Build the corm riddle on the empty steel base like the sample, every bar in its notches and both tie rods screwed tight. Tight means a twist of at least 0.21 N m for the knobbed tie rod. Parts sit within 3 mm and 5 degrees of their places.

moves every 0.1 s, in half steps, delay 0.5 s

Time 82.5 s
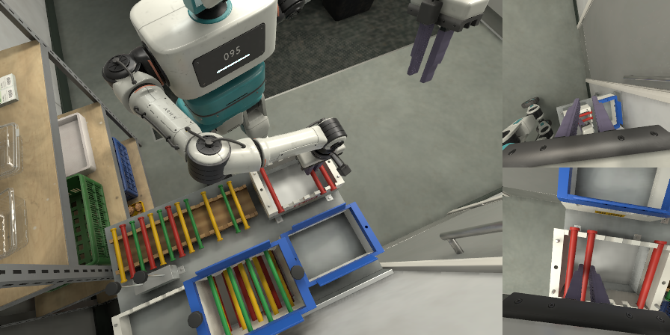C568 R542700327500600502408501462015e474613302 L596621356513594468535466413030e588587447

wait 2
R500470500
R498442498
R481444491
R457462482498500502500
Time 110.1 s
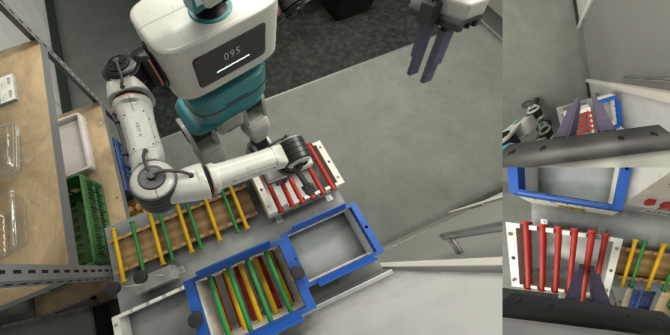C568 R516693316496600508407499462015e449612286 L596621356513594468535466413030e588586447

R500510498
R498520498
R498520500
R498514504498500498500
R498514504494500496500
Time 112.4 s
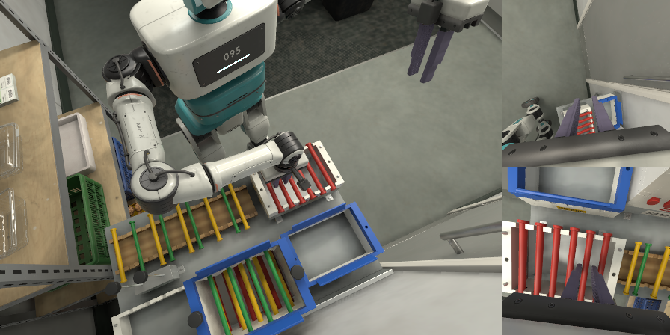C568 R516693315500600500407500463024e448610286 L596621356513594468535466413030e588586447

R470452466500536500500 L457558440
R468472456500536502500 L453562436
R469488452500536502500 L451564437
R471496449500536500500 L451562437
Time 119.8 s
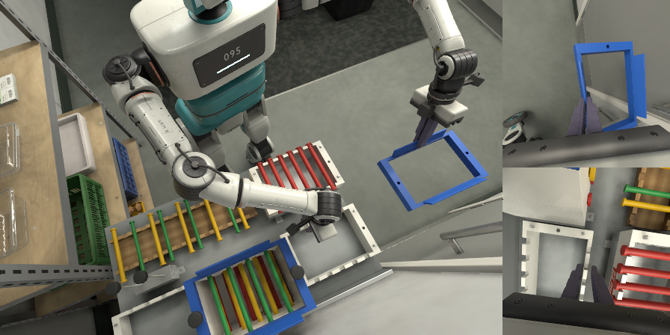C568 R536706282500600500462500593024e465620294 L625681340513594469536467413005e596604432

R500512500
R498534502
R498550504
R500554502
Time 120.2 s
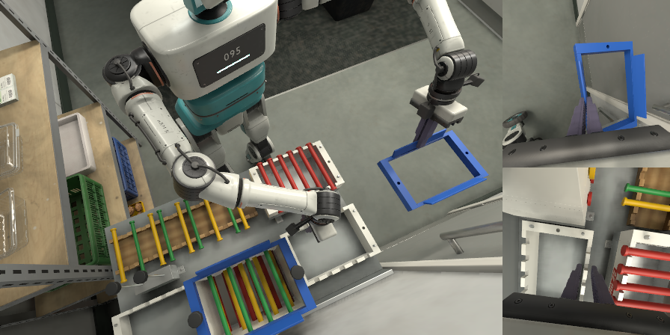C568 R536706282500600500462500593024e465620294 L625682340513594469536466413005e596604432

R500546502
R500532500 L500498500
R500516498
hold
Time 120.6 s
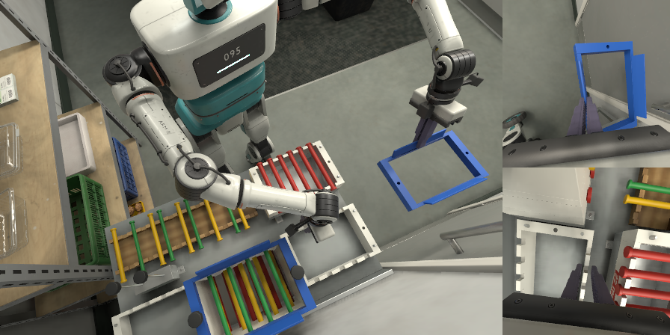C568 R536712282500600500462500593024e465624295 L625681340513594468536466413005e596604432

hold
R500500502500498500476
hold
hold
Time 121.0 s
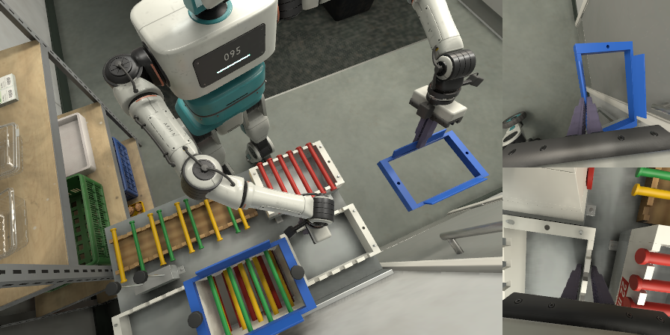C568 R536720282500600500462500593024e467629297 L625682340513594468536466413005e596604432

hold
hold
hold
R500498500
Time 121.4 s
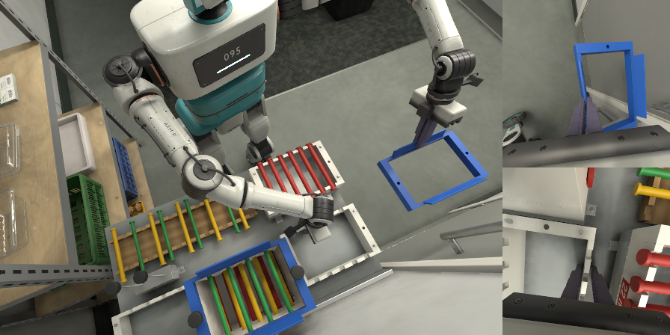C568 R536720282500600500461500592024e467629297 L625682340513594468536466413005e596604432

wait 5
R500496500
hold
hold
hold
R500484500
R500468500
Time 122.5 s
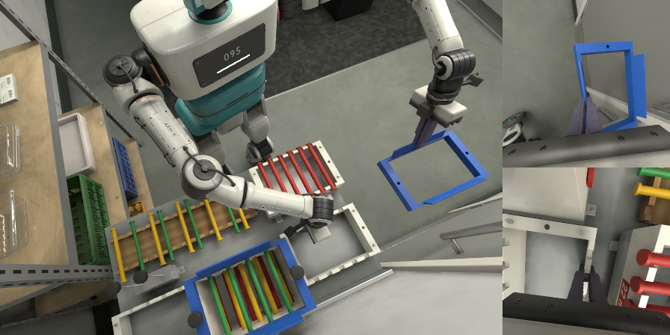C568 R536720282500600500462500592010e467629297 L625682340513594468536466413005e596604432

R502456500
R504448506
R507442514
R511438521
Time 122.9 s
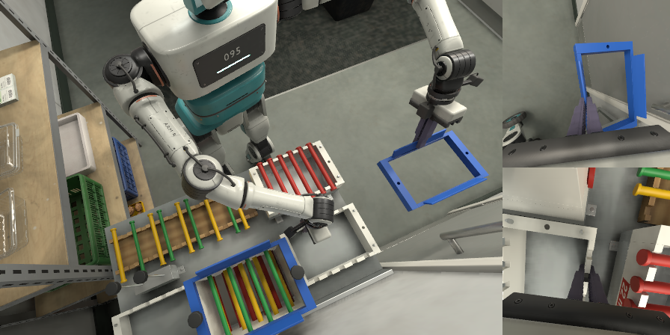C568 R536720282499600500462499592010e467628297 L625682340513594468536466413005e596604432

R512422529
R510404536
R500402546
R487412559
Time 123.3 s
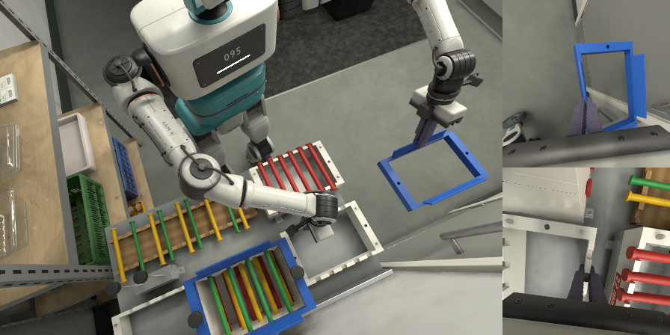C568 R536711283498600501461498592010e466622295 L625682340513594468536466413005e596604432

R474432571e475446489
R466452584e474450491
R459468592
R457480594
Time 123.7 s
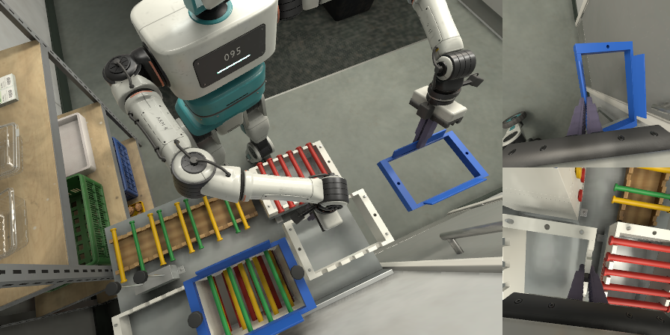C568 R538693291499600501462499592010e465611294 L625682340513594468536466413005e596604432

R453490593
R447502591
R440514577 L500496500
R437526559
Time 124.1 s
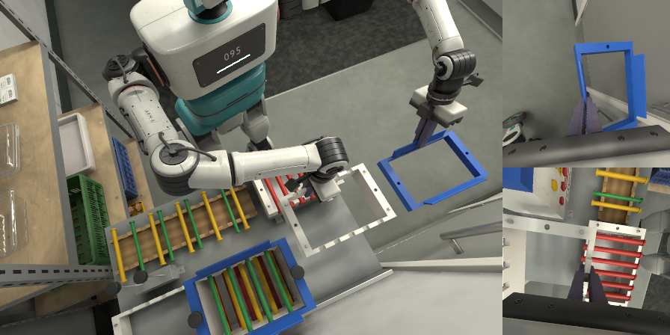C568 R532680308499600500462499592010e459601293 L625682340513594468536466413005e596604432

R452526537
R473522519
R490514509
R496508504
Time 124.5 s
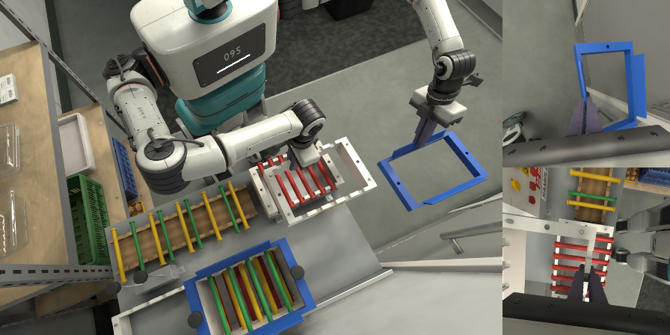C568 R521680328499600500462499592010e456598292 L625682340513594468536466413005e596604432

R500502500496500496500
R500500500
hold
R502496500498500496500
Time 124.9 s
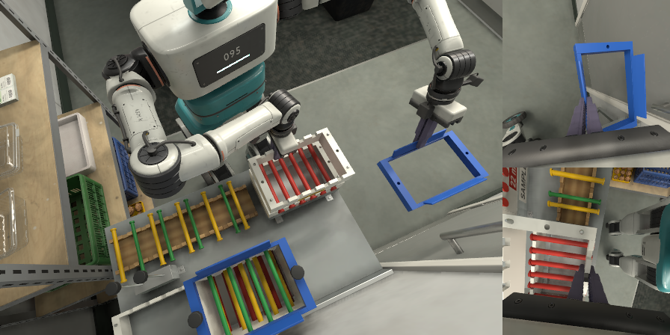C568 R512685335498600501462498592010e455600291 L625682340513594468536466413005e596604432

hold
hold
R500506498496500494500
R502514498
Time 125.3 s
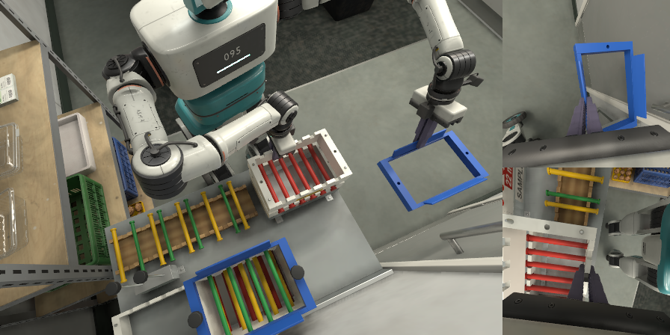C568 R511687336499600501462499592010e455600291 L625682340513594468536466413005e596604432

R502518500496500496500
R500518500
R500514500
R502508500
R500504500
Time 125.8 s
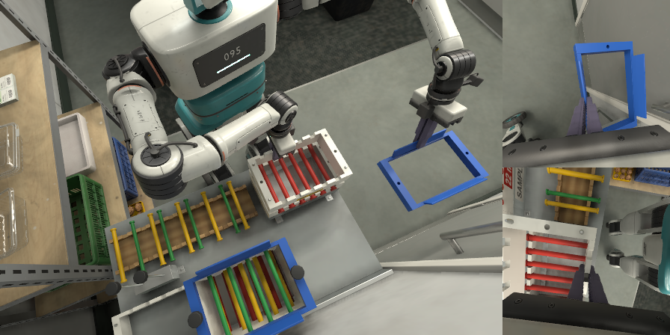C568 R512688336500600500462500592010e455601290 L625682340513594468536466413005e596604432

R500502502
R500500498
R502500494
hold
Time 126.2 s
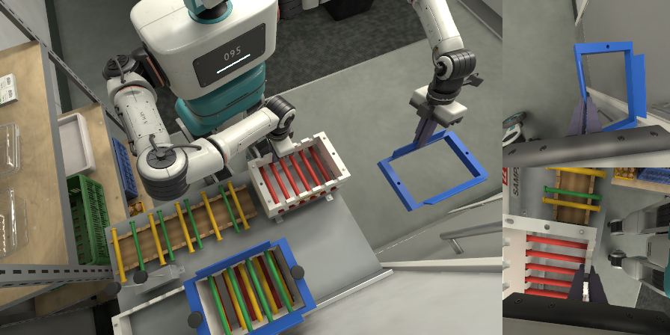C568 R512693336500600499462501592010e456603291 L625682340513594468536466413005e596604432

R500504496498500498512
hold
R500504496498500498500
hold
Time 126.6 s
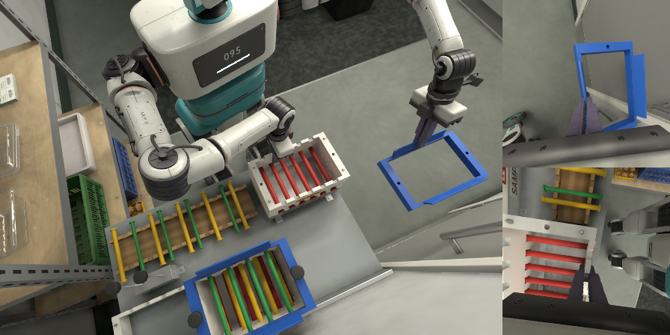C568 R512693336500600499462501592010e456603290 L625682340513594468536466413005e596604432

hold
hold
hold
hold
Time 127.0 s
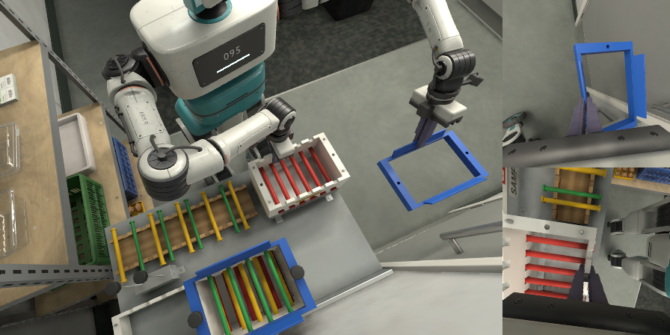C568 R512693335500600500462500592022e456603290 L625682340513594468536466413005e596604432

hold
R498464502e494474502
R498428502
R496420498500496500500
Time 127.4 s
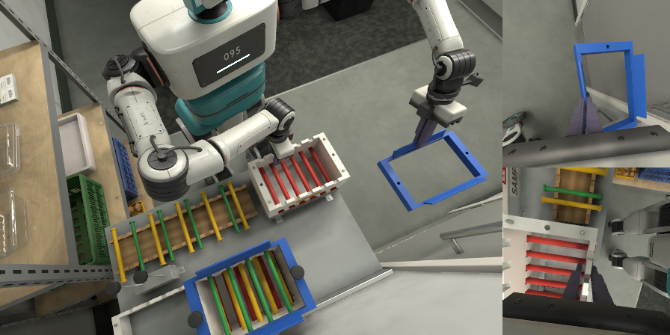C568 R512694335501600499462501592022e456603290 L625682340513594468536466413005e596604432

R491426490500490500500
R481426475498478500500
R468428460496468500500
R464434454496466498500
R466442456496466498500
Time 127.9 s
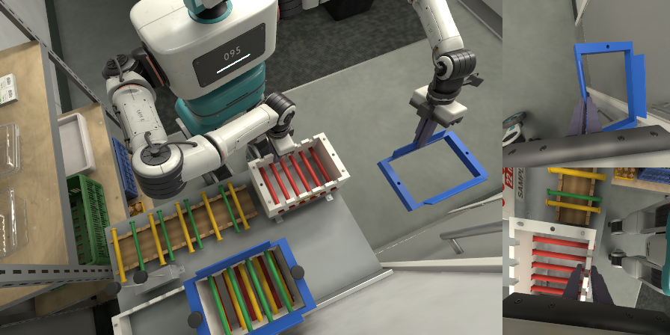C568 R512684335501600499461501592022e453596291 L625681340513594468536466413005e596604432

R468458454496466500500
R467478452498464500500
R469502452498464498500
R470524456496466498500
